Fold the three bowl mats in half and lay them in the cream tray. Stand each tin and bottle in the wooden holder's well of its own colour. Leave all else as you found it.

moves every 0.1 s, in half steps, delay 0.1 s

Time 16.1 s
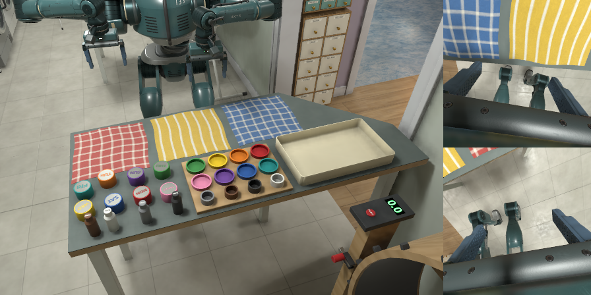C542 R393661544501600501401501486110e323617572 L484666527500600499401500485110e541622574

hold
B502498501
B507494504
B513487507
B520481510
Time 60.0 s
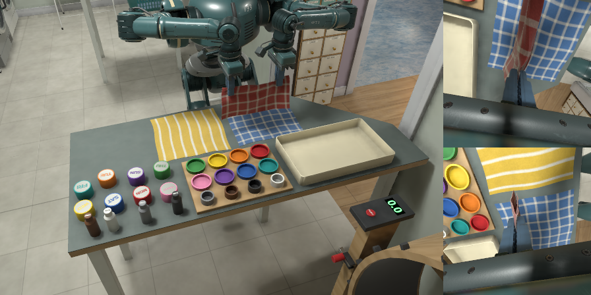C542 R504663497501600500471500596002e430611512 L545663510500600500470500596002e603625556

B496501543
B496501548
B496501541
B497501526
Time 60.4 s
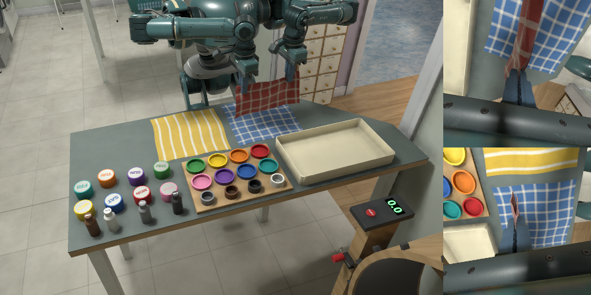C542 R518663501500600500459500591002e444611505 L558663519500600499459500591002e610625572

hold
hold
hold
hold
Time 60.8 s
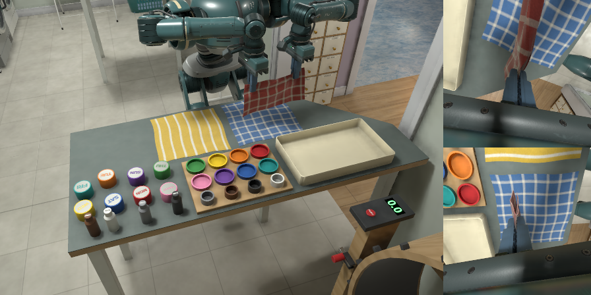C542 R521663502501600500456500590002e446611505 L560663521500600500456500590002e610625574

hold
hold
R508500497499502499500 L510500496499502499500
R520498494 L522500491
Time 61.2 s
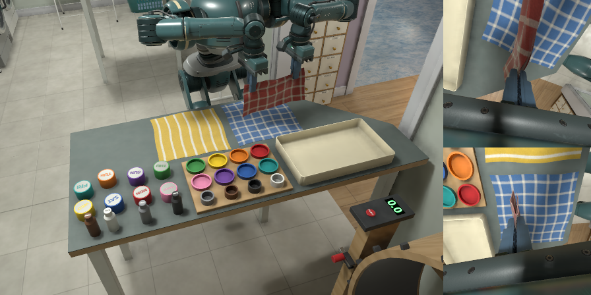C542 R521663502501600500456500590002e446610505 L560663521500600499456500590002e610625574

R531498491496504499500 L534498485496504499500
R541498486491506497500 L545498479493506499500
R548498482490508496500 L553498473490508496500
R552498477490508496500 L557498469490508496500
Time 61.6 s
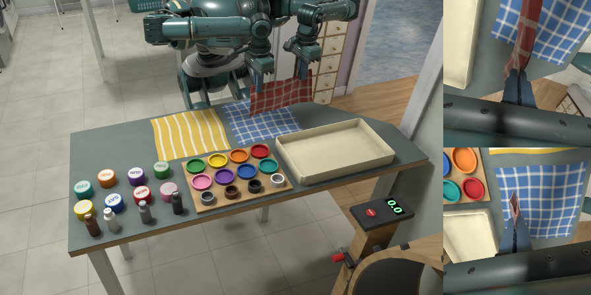C542 R529663499502600496460505591002e454610505 L569662517501600496460504591002e613626577

R552498475490508496500 L559498465490506496500
R550498473487506496500 L557500463489506495500
R549498469487506496500 L553500462489508495500
R547498468489506495500 L551498461489506495500
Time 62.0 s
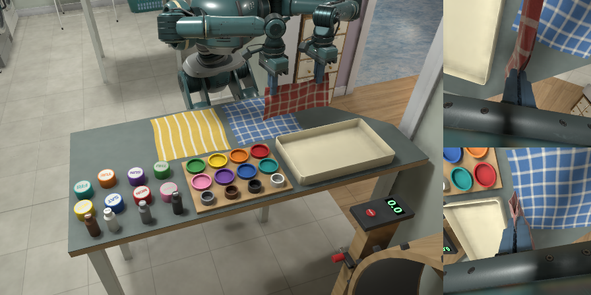C542 R540663494504599487465513593002e464609506 L581662509504599487465513593002e615627579

R544500465489506495500 L550498459487504493500e503496506
R540500464486506495500 L546500458486506495500
R539498462486504495500 L543498455486504495500
R537498461486502495500 L540500455487504496500
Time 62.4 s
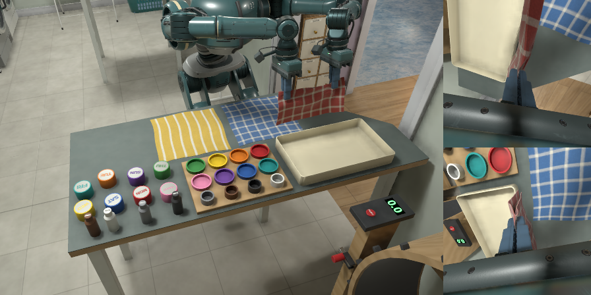C542 R550662486507597478470523593002e472610508 L592662500507597478470523593002e615627579

R533498460486502498500 L536500454486502495500
R530498460484502496500 L534500452486500495500
R527500457486502495500 L531500453486502495500
R526502453486500495500 L528500450486502495500
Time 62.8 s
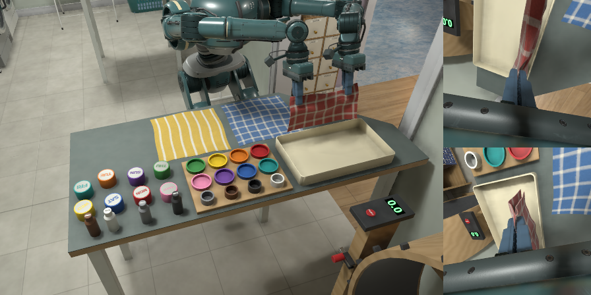C542 R557662477510594468473534590002e479612509 L600662490509594468472533590002e613628577

R526504450484500496500 L526504447484500493500
R526508450483500495500 L526508447483500495500e488502486
R524512446483500495500 L525512444483500495500
R524514443483500495500 L524514443483500495500
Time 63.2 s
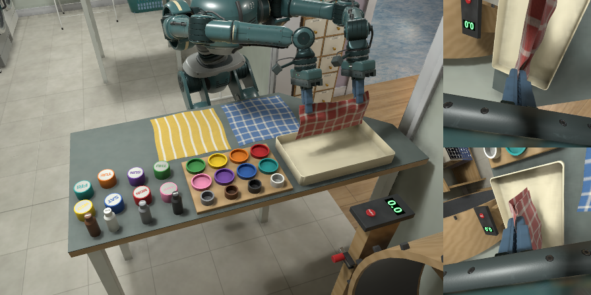C542 R563664466513589457474545586002e485615511 L606663478513589457474545586002e610629573

R521516440483500495500 L523518441483500495500
R520518439483500495500 L521516440481500493500
R517516444483500495500 L516516446483500495500
R513516449484500496500 L512514453484498496500
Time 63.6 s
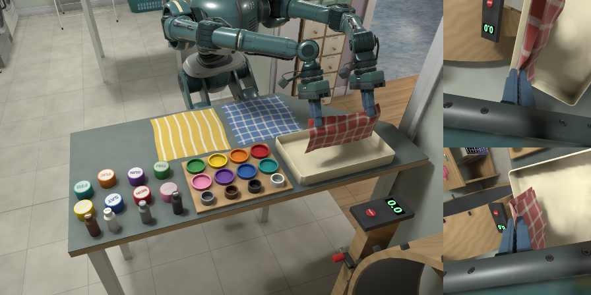C542 R568667452516583446476556579002e491621512 L611667465516583446477556579002e605633568

R509512462489498497500 L508512463487498496500
R505508474491500497500 L505508474491500497500
R502502486 L503502489
R501500496499500499500 L501500496
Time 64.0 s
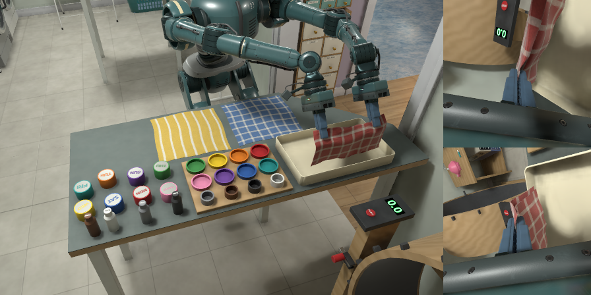C542 R570670445518578440478563574002e494625513 L613669458518578440477563574002e602636565

hold
hold
hold
hold
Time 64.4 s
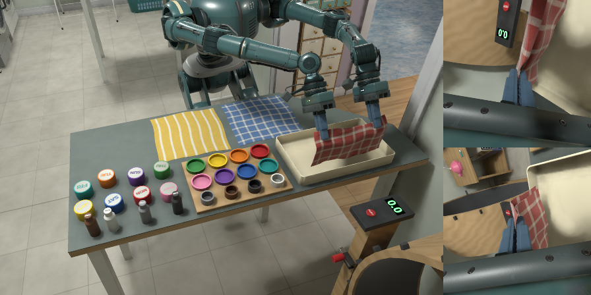C542 R570670444519578440478563574002e493624513 L613669457518578440477563574002e601636565

hold
hold
hold
hold
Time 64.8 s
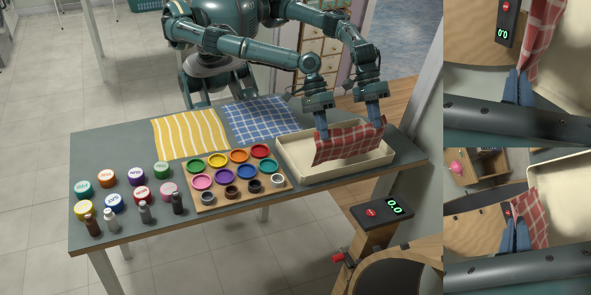C542 R570670445519578440478563574002e493624513 L613669457518578440477563574002e601636565

hold
hold
hold
hold
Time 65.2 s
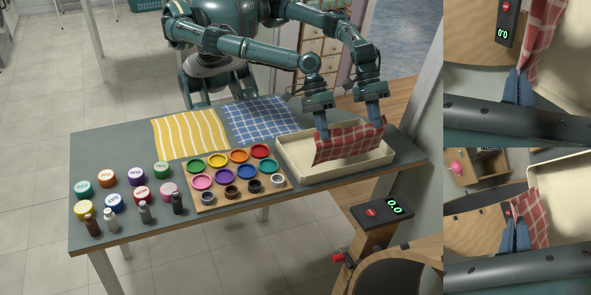C542 R570670445519578440478563574002e493624513 L613669457518578440477563574002e601636565

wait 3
R500504500 L500504500
R500510500 L500510500
R500518500 L499516501
R500522500 L499520501
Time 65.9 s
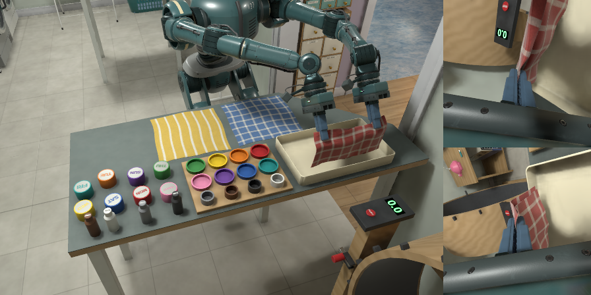C542 R570671445518578440478563574002e493625512 L613670457518578440477563574002e602637565

R499524501 L499524501
R499526501 L497526503
R499526504 L496526504
R499526507501500501500 L497526506
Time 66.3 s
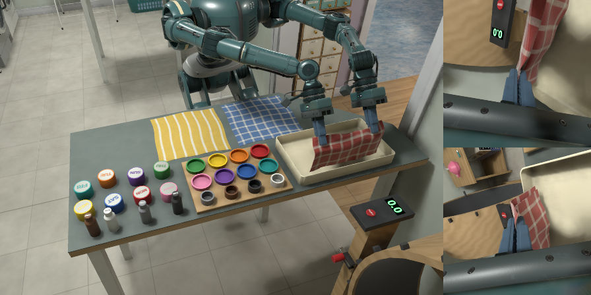C542 R570677445518578440478563574002e492628511 L612676458518578440477563574002e603640566

R496522510 L497524511
R495522517501500501500 L495522517503500500500
R495520520503500500500 L495520520e516500510
R493520521504500501500 L493520521504500501500
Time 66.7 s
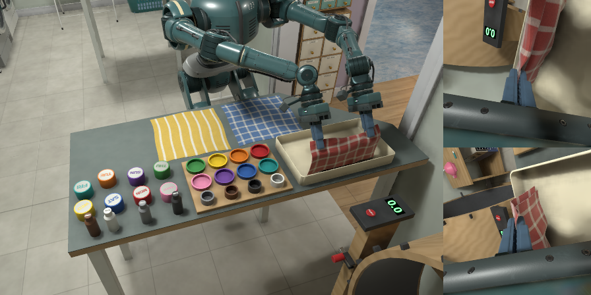C542 R569682448518579441477562575002e491628510 L611681461518578441477562575002e606641568

R493518521504500501500 L493518521
R492518523504500501500e490492496 L494520524504500501500
R492518523504500501500e491490497 L494518524504500501500
R493518521504500501500 L493518521504500501500
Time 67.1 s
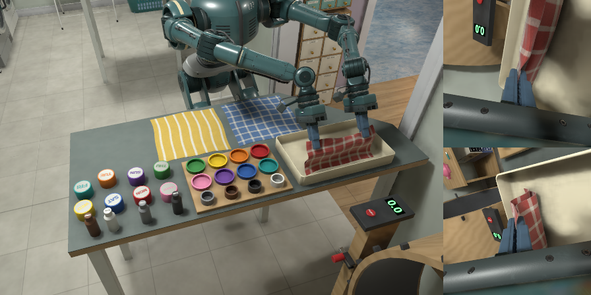C542 R568686452517580443477560577002e489627509 L610685465518580443477560577002e609642571

R495518520504500501500 L495520520504500501500
R495520520504500501500 L495520520504500501500
R495522520 L493520519504500501500
R493522519504500501500 L493522519504500501500
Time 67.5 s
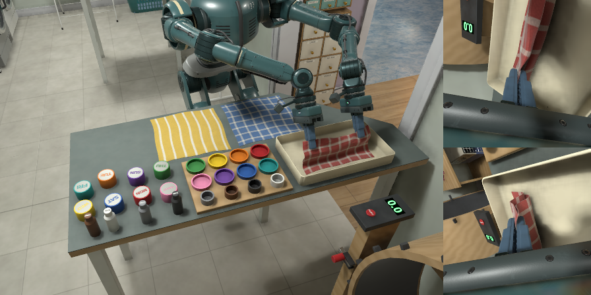C542 R566690457516582446476557579002e487627508 L608690470517582446476557579002e612644574

R495522517504500501500 L495522520504500501500
R495522517504500501500 L495522520504500501500
R495522517504500501500 L495522517504502501500
R495522517 L496524516
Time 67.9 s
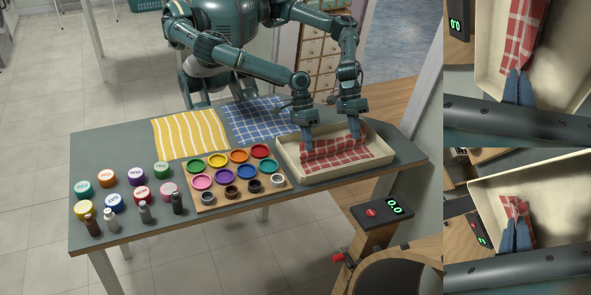C542 R565695461516584448476554580002e486628508 L607695474516584448476554580002e614646576

R496522516501500501500 L496522516501500501500
R496518513503500500500 L496516513
R496514510 L496512510503500500500
R497510506501500501500 L497510506503500500500
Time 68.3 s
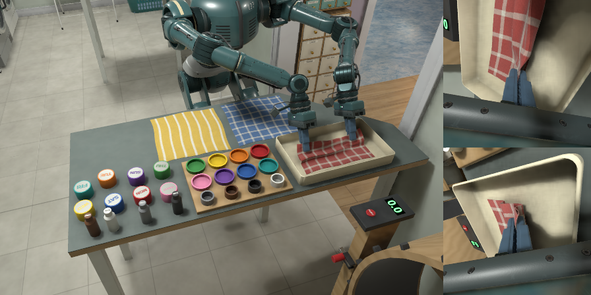C542 R564699464515585450475553581002e485629507 L606699478515585449476553581002e615648578

L500506503
hold
hold
hold
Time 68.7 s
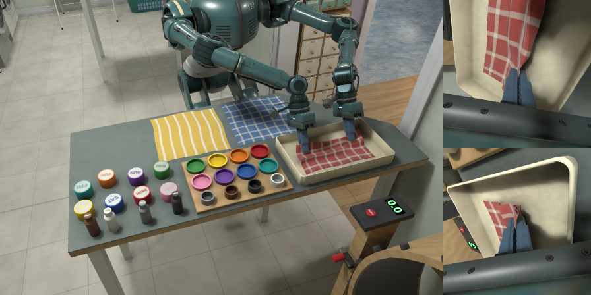C542 R564700465515585450475552582002e486630507 L606700478515585450476552582002e615648578

R500500503 L499500501501500501500
R499500504503500500500 L499500504504500501500
R496500507507500501500 L499498507507500501500
R496500510509500503500 L497498509509500503500
R497500511510500504500 L496500510510500504500
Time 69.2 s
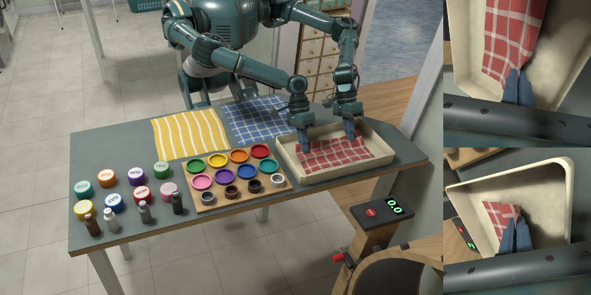C542 R563700466514587453475549583002e485630507 L606700479514587453475549584002e615647578

R497500511511500503500 L496500510510500504500
R497500511511500503500 L497500511511500503500
R496500510509502503500 L497500509510500501500
R497500509506500503500 L499500507507498501500
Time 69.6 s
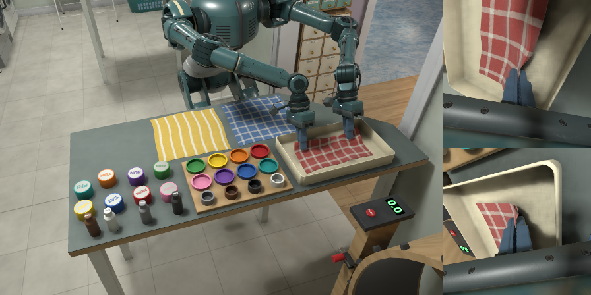C542 R563700469512591460474542587002e485630507 L605700482512591460474542587002e614646576

R499500504504500501500 L499500504504498501500
R499500501 L500500503501500501500
hold
hold
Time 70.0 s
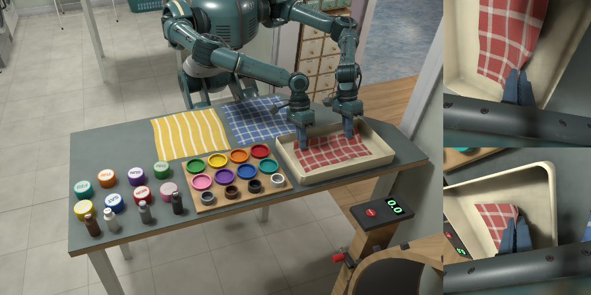C542 R562700470512592462474539588002e485630507 L605700483511592463473539588002e614646576

hold
R500500500500500500516 L500500500500500500516
hold
hold
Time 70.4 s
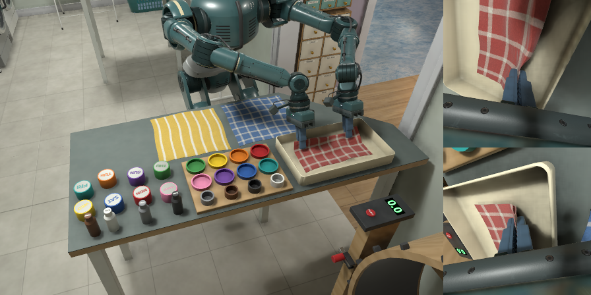C542 R562700470512592462474540588012e485630507 L605700483511592462473539588010e614646576

hold
hold
hold
R500496503 L499496501
R497492506 L497492506
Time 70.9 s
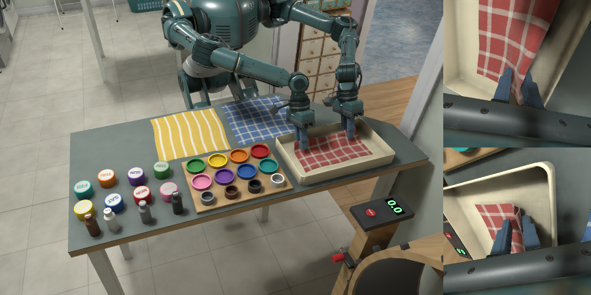C542 R562700470512592462474539588018e485630507 L605699483511592462473539588018e614646576

R497488509 L496488510e507490507
R497484511 L496484513499500499500e510486510
R495480514497500500500 L498480514e512488514
R495478514 L496478516e512486514
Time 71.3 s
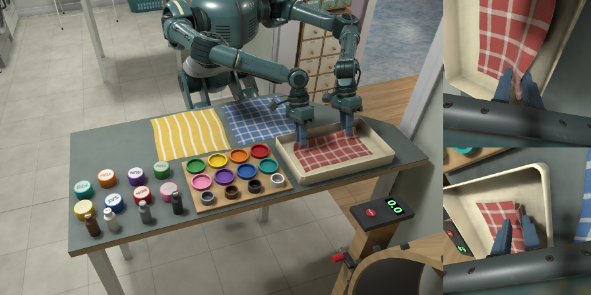C542 R561697473512592461474540588018e483627507 L604696485512592462473540588018e616644579

R496476516 L495476514e510490515
R496476516 L496476516500500500500e510488512
R496474513 L498474514e509484511
R496476513501500501503 L496476513500500500503e507492510
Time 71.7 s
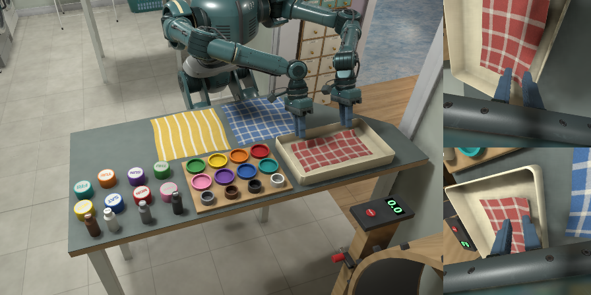C542 R560692476512591461473541587018e482623507 L603691489512591461473540588018e618641581

R496472513500500500500 L496474513e507490510
R496476516500500500506 L495476514500500500505
R495476514503500500500 L495474514501500501500
R493476513503500500503 L493476513504500501503
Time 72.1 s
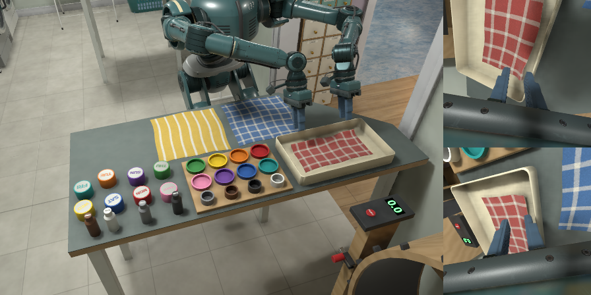C542 R559686479512592462473540588025e480619507 L602685492512592461473540588024e620639584

R492476514504500501500 L493476513504500501500
R490478516506500503503 L489478514504500501504
R489478514509500503500 L490478516507500501500
R489478514509500503503 L490478516509500503500
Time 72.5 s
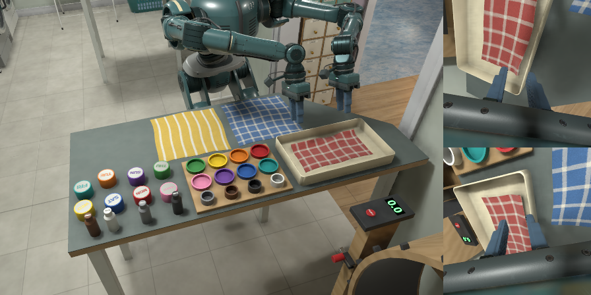C542 R557680482510593466473536589031e478616507 L600679495511593465473536589031e620636584

R489480514509500503500 L489480514509500503500
R492484514509500503500 L490482513509500503503
R493488510506500503500 L492486509507500501500
R494492506504500501500 L494492506504500501500
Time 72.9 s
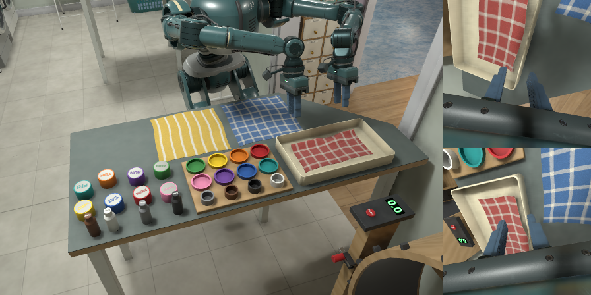C542 R555677485509595471472530591034e476615507 L598676498509595471472531591034e619634583

R497496503
hold
R500500500
L500500500
R499500501500500500503 L499500501500500500503
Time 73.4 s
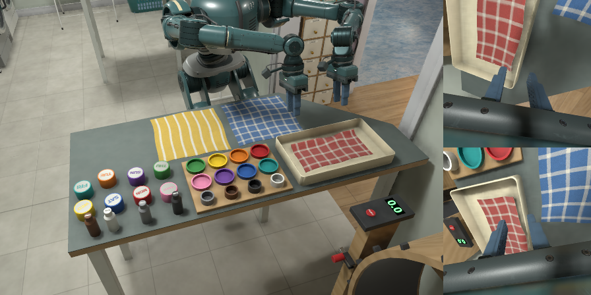C542 R555676485508596472472529592034e476615507 L597675498509596472472530591034e619634583

R492500506501500501500 L492500506503502500500
R482500510504502501505 L482500510504502501504
R471502516507502501500 L469502515507502501500
R460502522510502501505 L461504521511502503505
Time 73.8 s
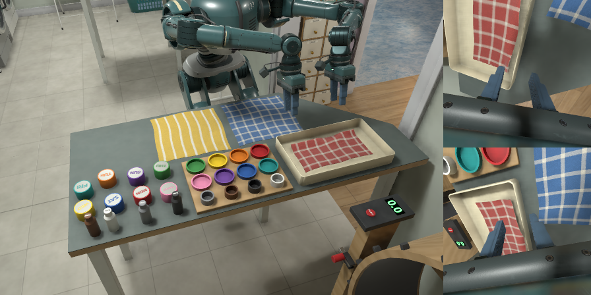C542 R551676488507597475473526593041e472614506 L593675501508596475473526593041e618633582

R453504527511504503500 L454504525513502504500
R448506531513504504506 L450506530513502504505e491492489
R448506531513502504500 L447508530511502503500
R448506528511502503504 L448508528511502503505
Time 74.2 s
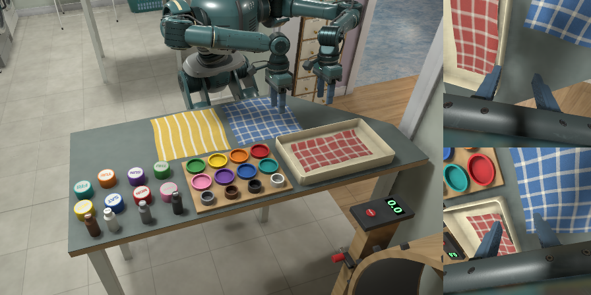C542 R540677494505599484474517595052e463614504 L582677507505599484474517595051e617632580

R450506530510502504500 L450510527511502503500
R453508529509500503504 L453512527509502503503
R454514528509500503500e459500500 L453516527509500503500
R453520527509500503503e462502500 L454520525509500503504
